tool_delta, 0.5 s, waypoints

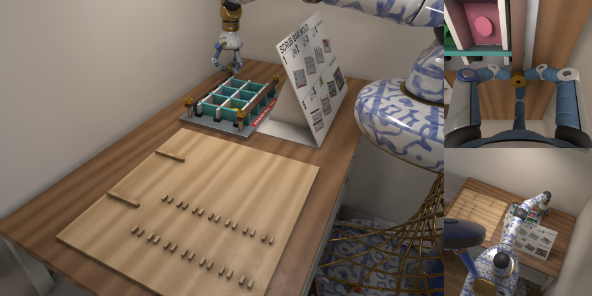R 25 455 1114, 0 100 0, -53 0 85, 25, tips 0 -21 132, 18 9 132, -14 14 132. Base. Camera 522, -1 59 81, 100 2 0

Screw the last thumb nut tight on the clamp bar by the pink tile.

R500500500500500500507t500497500i504503500m494499500 B500500500
